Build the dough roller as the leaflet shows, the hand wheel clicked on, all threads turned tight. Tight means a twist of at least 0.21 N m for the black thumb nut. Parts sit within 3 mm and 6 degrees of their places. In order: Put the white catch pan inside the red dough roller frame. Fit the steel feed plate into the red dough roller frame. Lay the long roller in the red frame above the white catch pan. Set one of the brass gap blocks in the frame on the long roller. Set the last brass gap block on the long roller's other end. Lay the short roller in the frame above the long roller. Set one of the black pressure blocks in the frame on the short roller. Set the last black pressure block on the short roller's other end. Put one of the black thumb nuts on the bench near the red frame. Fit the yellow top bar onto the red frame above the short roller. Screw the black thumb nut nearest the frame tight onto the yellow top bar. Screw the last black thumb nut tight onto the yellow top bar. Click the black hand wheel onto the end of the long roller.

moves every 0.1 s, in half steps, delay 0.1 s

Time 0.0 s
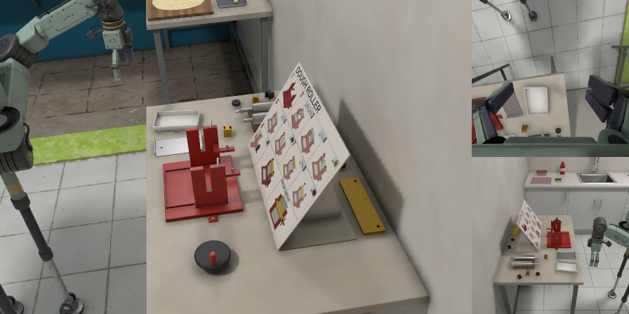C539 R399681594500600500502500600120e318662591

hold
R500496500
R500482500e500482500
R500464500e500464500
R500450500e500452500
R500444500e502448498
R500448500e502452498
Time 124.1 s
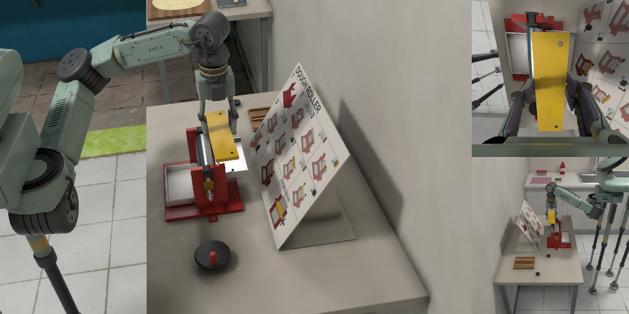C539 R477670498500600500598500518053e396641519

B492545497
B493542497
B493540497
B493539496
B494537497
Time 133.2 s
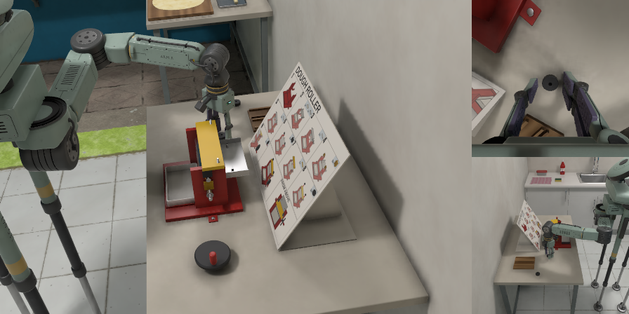C539 R475718555500600500427500568046e386652570

hold
R500500502500500500473
hold
hold
hold
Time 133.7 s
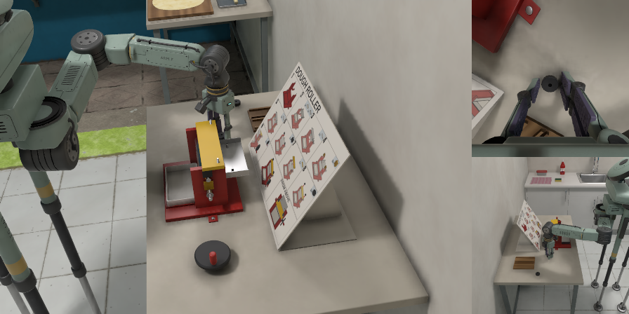C539 R475718555500600500427500568031e386652570

hold
hold
hold
hold
hold
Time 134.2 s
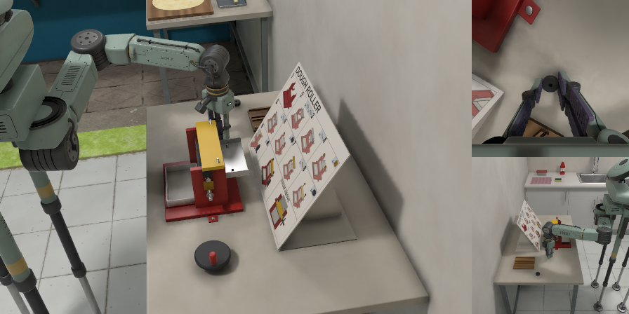C539 R475718555500600500427500568028e386652570

hold
R500478500
R502454498e501472492
R508424489500494500500e508456487
R518410472500488500500e521452483
R535418447500480500500
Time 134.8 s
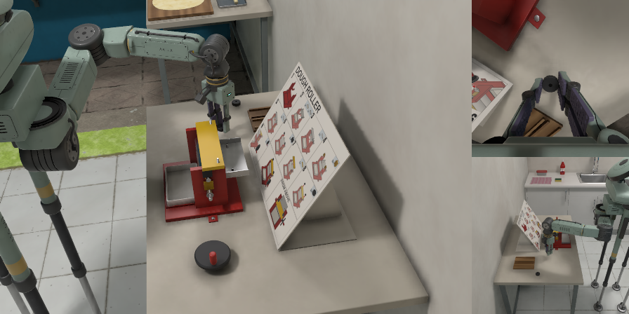C539 R476705553500600500424500565028e387645568

R548436424500472500500e563484483
R552446409500466500500e574486479
R545452406500464500500e565474474
R532450400500464500500e561476473
R520450400500466500500e556488476
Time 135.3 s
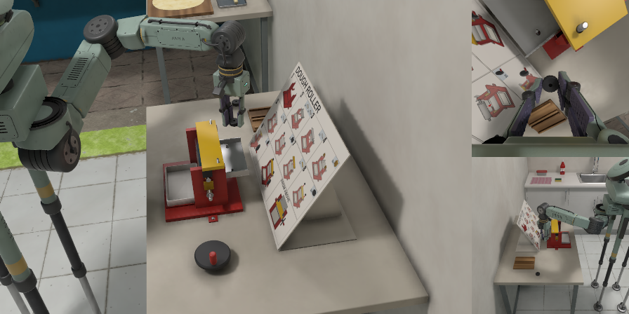C539 R488690531500600501409500541028e403639562

R510452396498466500500e547480473
R500452393500466500500e545480471
R488454395500468500500e540486474
R478456393500468500500e537482473
R469458396498470500500e536488475
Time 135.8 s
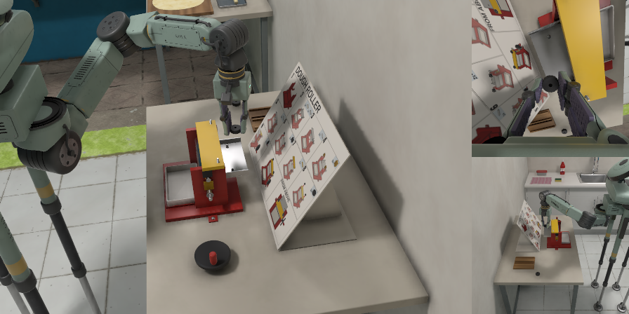C539 R487678504500600501401500513028e414634555

R463460399498470500500e531482472
R460472403498472502500e523472469
R461484409500474502500e525478471
R472508435500484500500e530512488
R485530467498492500500e524528502
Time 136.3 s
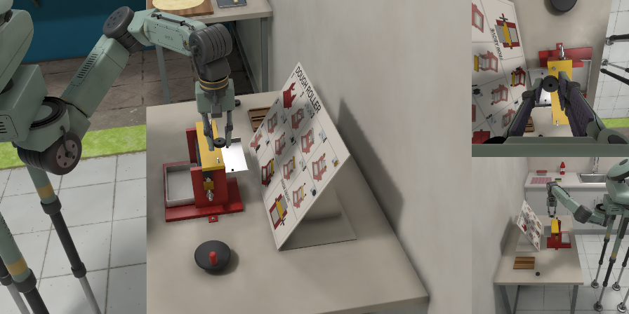C539 R477673481500600501400500491028e422631549

R495528491
hold
R500500500500500500500
hold
hold
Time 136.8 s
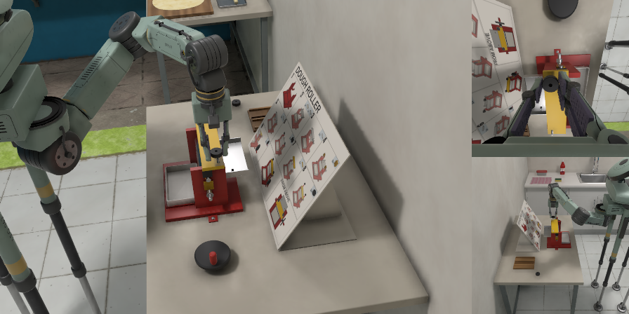C539 R477676479500600500401500490028e423633550

hold
R502502500
R504506501500498500500
R504510501
R502510500
R500510500
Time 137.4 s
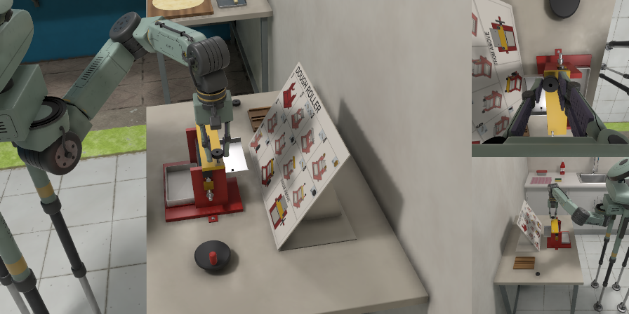C539 R478678480500600500401500489028e423634550

R498510500
R500510500
R500508500
R500504500
R502504500
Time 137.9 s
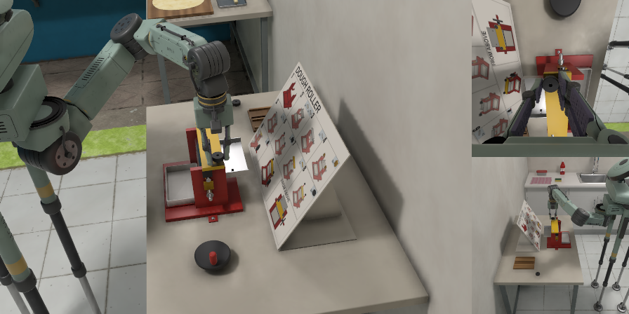C539 R477680479500600500401500489027e423635550

R500504502
R502504500
R502506500
R500500500
hold
hold
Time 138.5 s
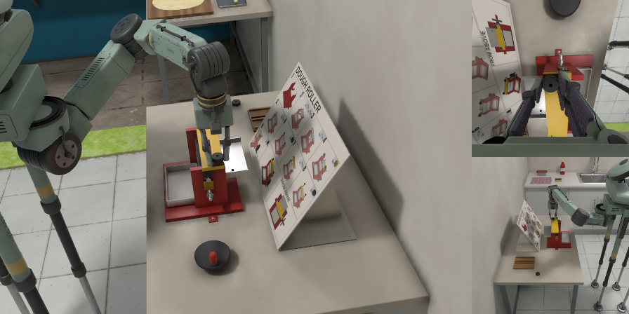C539 R477680480500600500401500489027e423635550

hold
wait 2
R502500500500548500506
R502500500500598500500
R502500500500622500500e527554506
R500500502500626500500e512526504
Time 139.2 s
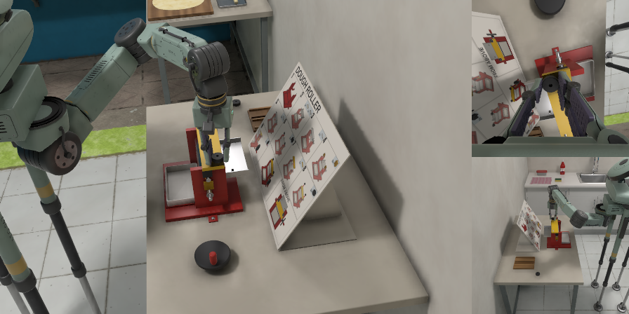C539 R477680479500600500405500532028e427642551

R500500502500624500500e504512503
R500500502500628500500e500502502
R502500502500626500500e500500500
R502500502500628500500e498498502
R502500502500626500500e496494501
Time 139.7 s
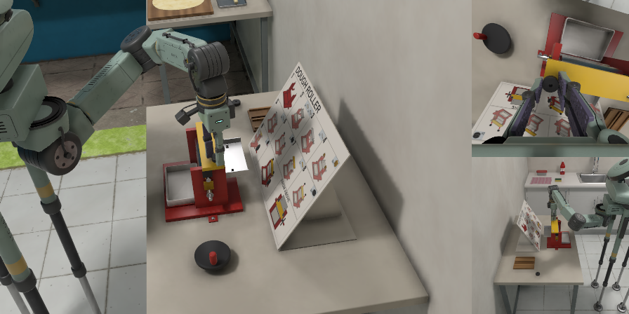C539 R477680479500600500486500599028e428644551

R502500502500624500500e498498502
R502500502500626500500e498500502
R502500502500628500500e498500502
R502500502500626500500e500504502
R502500502500624500500e498500502
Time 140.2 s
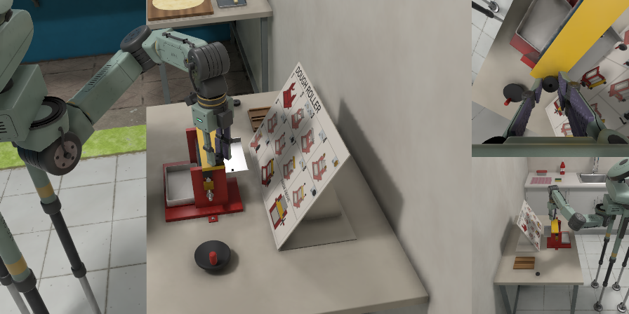C539 R477680480500600500582500557028e428644551

R502502502500626500500e499506504
R502502502500626500500e498498502
R502502502500626500500e494492501
R502502502500624500500e498500502
R502502502500624500500e498500502
